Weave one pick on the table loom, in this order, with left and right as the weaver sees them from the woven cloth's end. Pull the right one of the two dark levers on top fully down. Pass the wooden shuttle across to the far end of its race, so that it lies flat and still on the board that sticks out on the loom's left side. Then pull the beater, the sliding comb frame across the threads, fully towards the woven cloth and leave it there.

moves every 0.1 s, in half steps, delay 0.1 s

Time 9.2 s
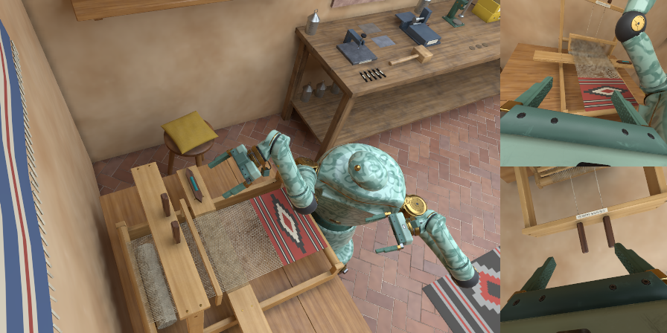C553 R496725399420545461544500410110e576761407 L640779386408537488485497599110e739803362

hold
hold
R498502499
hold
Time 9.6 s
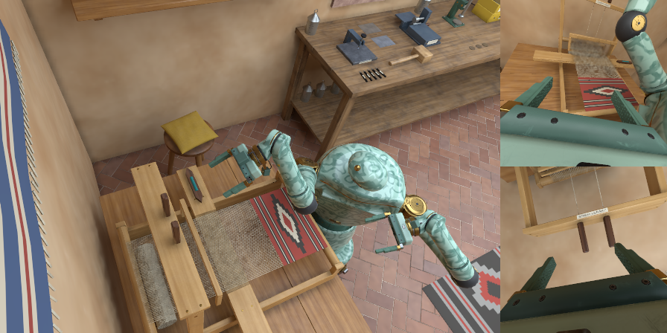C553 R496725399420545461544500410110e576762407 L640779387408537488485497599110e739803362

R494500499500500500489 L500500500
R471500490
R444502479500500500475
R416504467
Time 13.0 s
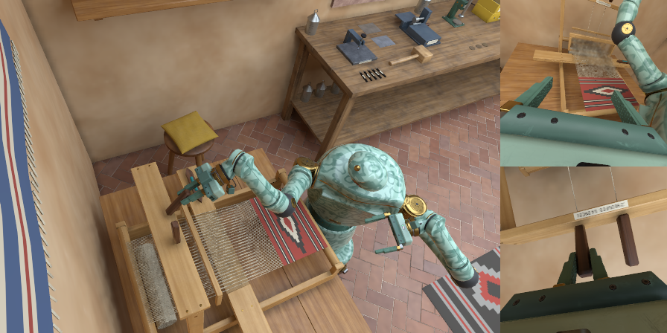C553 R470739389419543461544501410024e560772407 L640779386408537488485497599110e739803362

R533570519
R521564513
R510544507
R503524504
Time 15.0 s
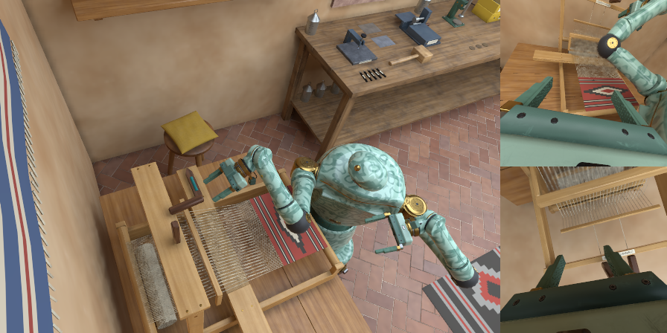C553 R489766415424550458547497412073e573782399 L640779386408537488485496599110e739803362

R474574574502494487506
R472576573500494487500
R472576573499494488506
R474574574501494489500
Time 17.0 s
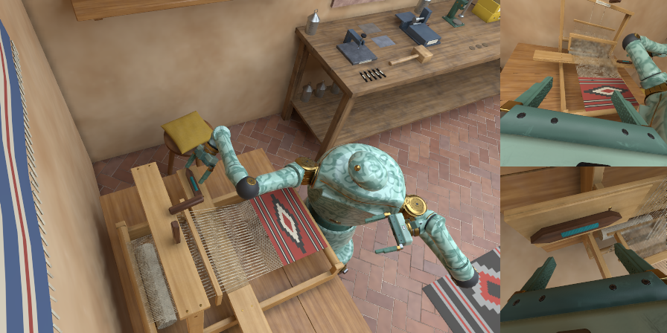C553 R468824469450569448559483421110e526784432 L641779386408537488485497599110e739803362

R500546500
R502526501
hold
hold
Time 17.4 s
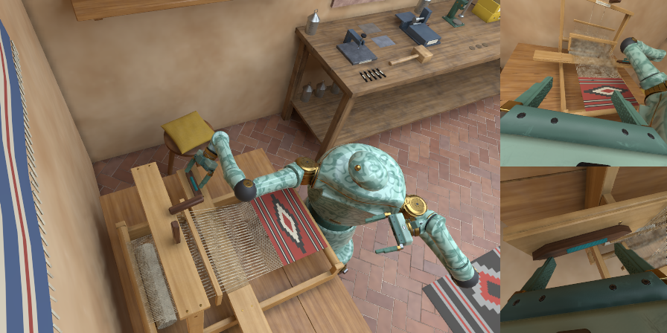C553 R468833469450569447561485422110e525789432 L641779386408537487485497599110e739803362

hold
R509506482499500484500
R517502462502500474500
R525502441502502465500
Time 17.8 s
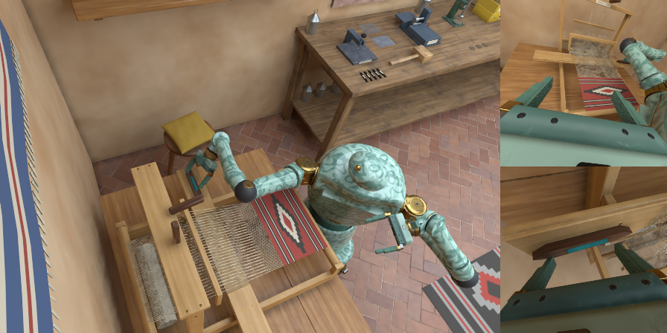C553 R469832467453572448560483422109e527789428 L641779387408537488485497599110e739803362

R528500431501502462500
R529500428500502460500
R529500429497502461500
R528496431489502463500e520474487
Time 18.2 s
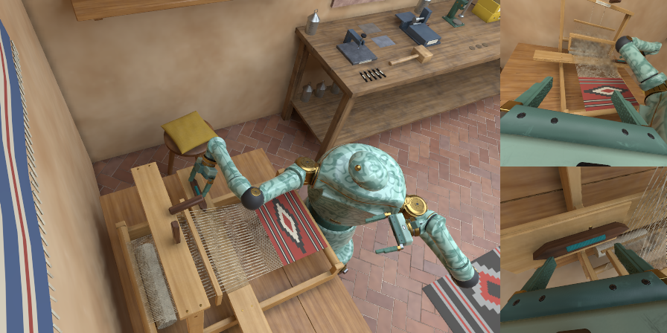C553 R474831455468581451555474421109e532787422 L641779386408537487485497599110e739803362

R526494435479500465500
R526492439474500467500
R524492443474500467500
R521492448472500471500
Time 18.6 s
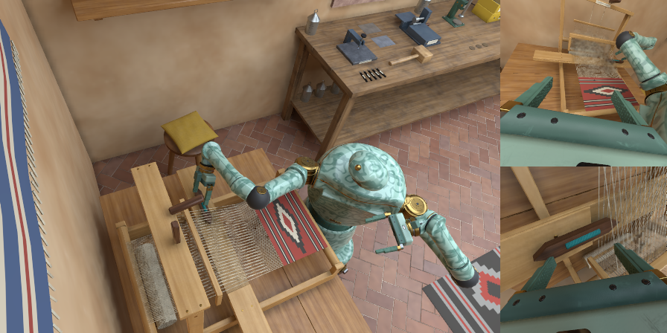C553 R480828440488580442545452425109e537778421 L641779387408537488485497599110e739803362

R519492453469500473500
R518492460467500477500
R517494462467500477500
R517494462467500477500
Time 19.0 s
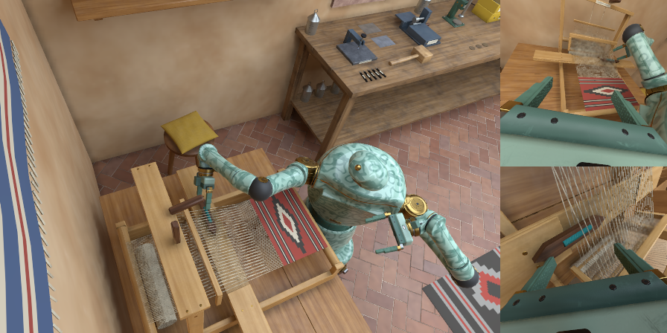C553 R483825431501568427535431437108e536769426 L641779387408537488485497599110e739803362

R516496463467500477500
R515496465466500479500
R518498464466500479500
R518500464466500479500
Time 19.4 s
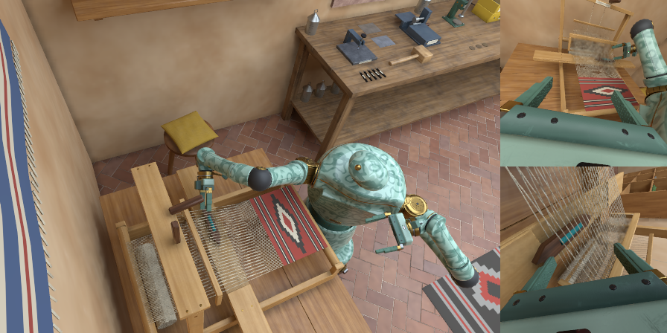C553 R487823423509549413524414455108e534764434 L641779387408537488485497599110e739803362

R515500465467500481500
R514502467467500481500
R515504470469500482500
R513506475476498486500
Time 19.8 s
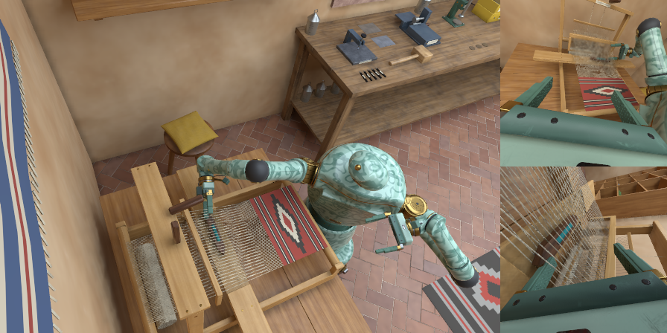C553 R490821416514525404512403477107e531763441 L641779387408537488485497599110e739803362

R509506482483498489500
R504508491492500494500
hold
hold
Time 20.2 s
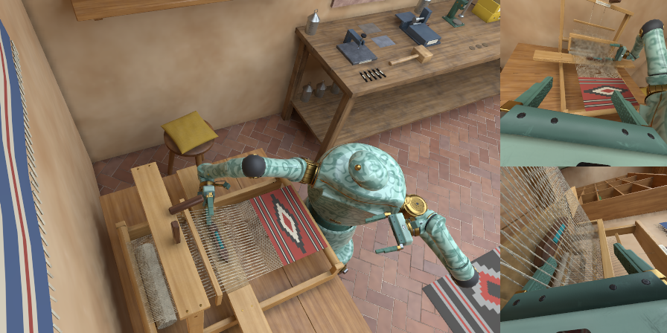C553 R492821413515512402506401489107e529763443 L641779387408537488485497599110e739803362

R497498505501498498500
R496490513499496497500
R491490540494494495500
R489496562489492490500
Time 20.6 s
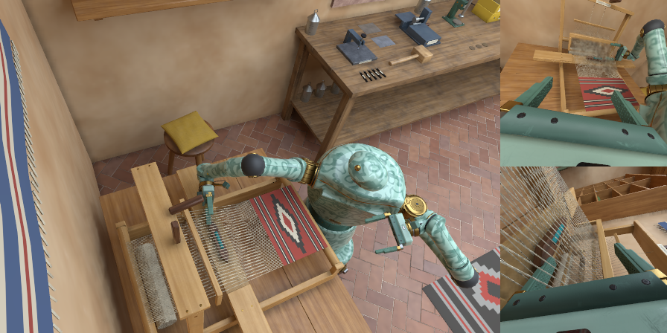C553 R491820414517511402505401489110e529763445 L640779386408537488485496599110e739803362

R492514552490492493500
R495526524496494498500
R502520501500494500500
R507510490500494500500
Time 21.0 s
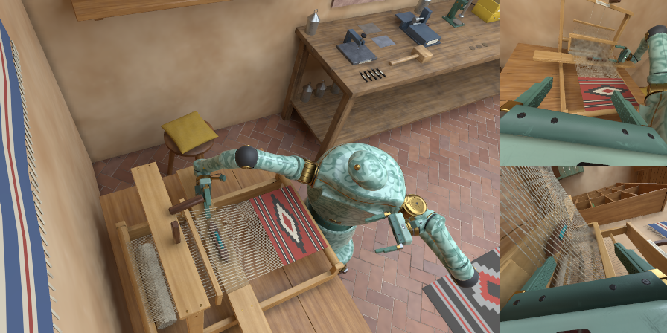C553 R489823423523505403501400495110e522767456 L640779386408537488485497599110e739803362

R513504479500496500500
R516502468500496500500
R519502462500496500500
R518500464500494500500
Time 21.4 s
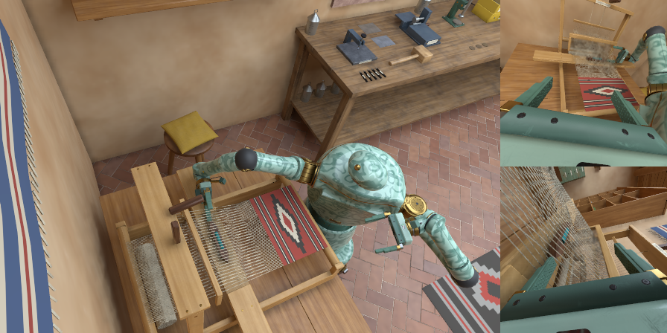C553 R491824419526505403502400495109e523768453 L640779387408537488485497599110e739803362

R516500468
R514500471499496497500 L500500500
R513500478499496497500
R509500482500496500500
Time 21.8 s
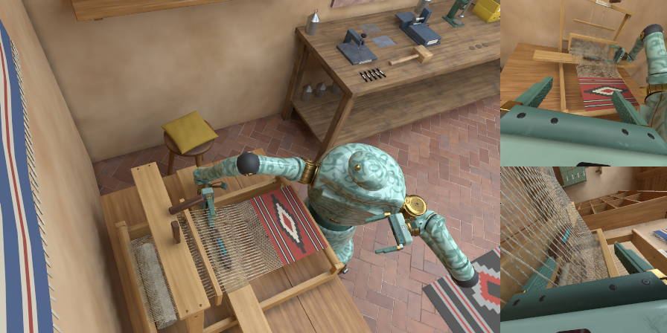C553 R495824412529505404502400495109e525767448 L640779386408537487485497599110e739803362

R505500489
hold
hold
R489496517503506504500
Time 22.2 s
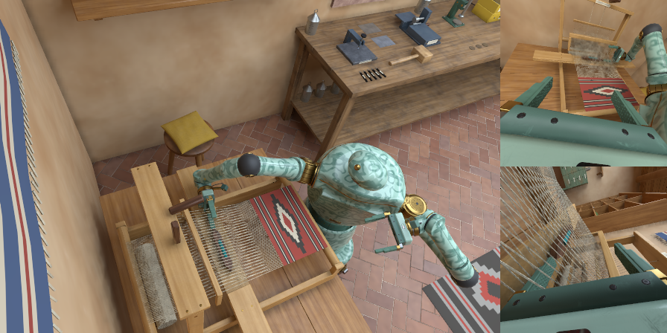C553 R496824411530506405502400494109e526767447 L640779387408537488485497599110e739803362

R476494539510512507500
R468492555520514514500
R469492558525514517500
R477494547529514519500
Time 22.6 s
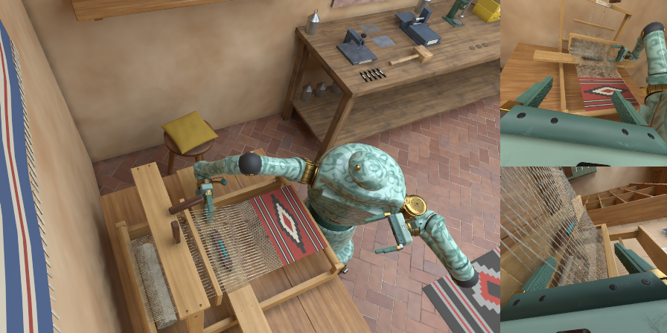C553 R491823419522518404509402484110e526765447 L640779387408537488485497599110e739803362

R483496534531510518500e525494454
R490494524533508519500
R494488517532508521500
R503476504530508521500
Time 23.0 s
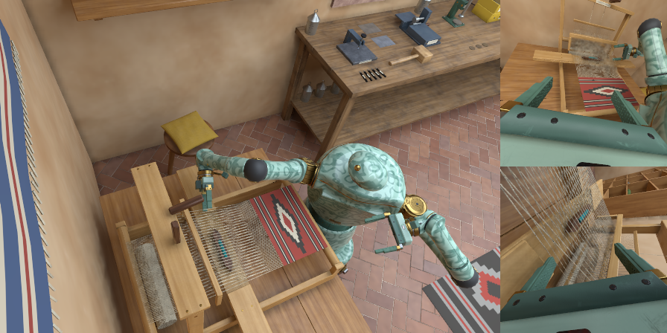C553 R487822426511542410519410461110e531763439 L640779386408537488485497599110e739803362

R511464492530508521500
R516458486530506521500
R516456486530506521500
R517460484530506521500
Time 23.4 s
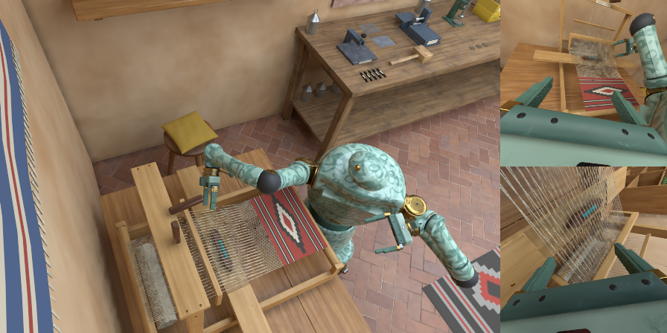C553 R490813424496563423531427439110e547761422 L640779386408537487485497599110e739803362

R518464478531506522500
R521474468531506522500
R523484458530504521500
R525496450530502520500
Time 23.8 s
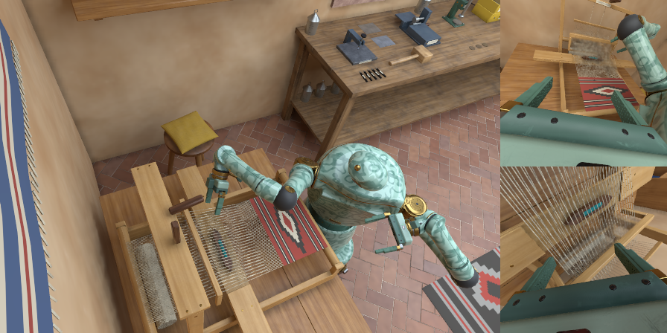C553 R493808419483576437537446425110e559765411 L640779386408537487485497599110e739803362

R527504442530500520500
R529508438532500521500
R529508438532502521500
R529508438532502521500
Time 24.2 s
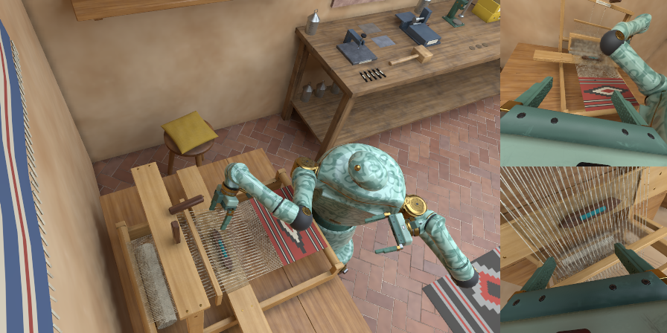C553 R500809405469586459543474413110e580782397 L640779386408537487485497599110e739803362

R529506438530500520500e567578478
R529502438530500520500e550588485
R529500438530500520500e529600492
R529500438532500521500e517598497
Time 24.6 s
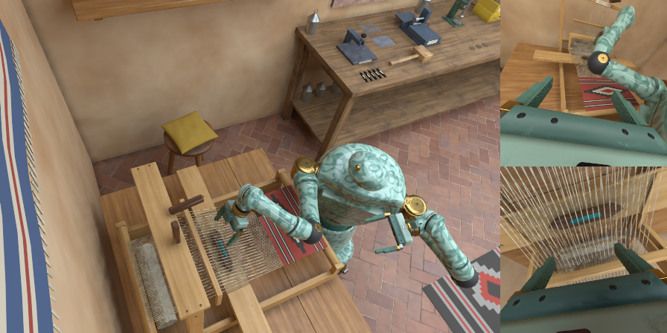C553 R505809393458588477544498410110e589795394 L640779386408537487485497599110e739803362

R530498439532498521500e510582503
R530494439530498520500e506562505
R530490439530498520500e502546505
R530490439530498520500e496536504
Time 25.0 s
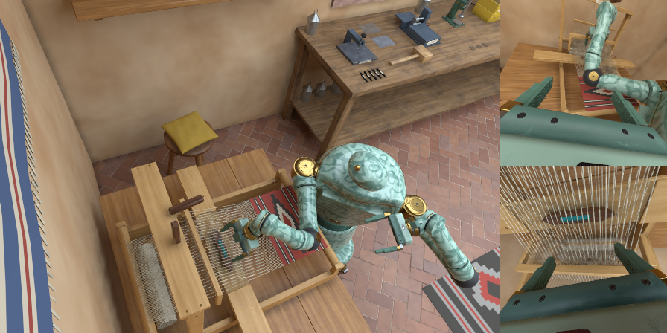C553 R512809380445583497543525413110e592813394 L640779386408537487485497599110e739803362

R529490441530498520500e489526504
R528494445533500519500e485518504
R523502449534500517500e486510502
R516516454533500514500e490506502
